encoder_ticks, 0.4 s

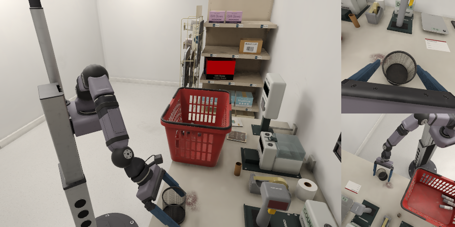R joints 91 56 81 71 33 72, 189 -621 37, 50 -45 -74, -67 -74 0, 128. Torso joints 883. Camera -97 -1035 670, 46 76 -46, 85 -52 0
3082,2682,2974,2856,2419,2872,128,883

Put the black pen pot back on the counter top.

3109,2584,3055,2822,2442,2888,128,883
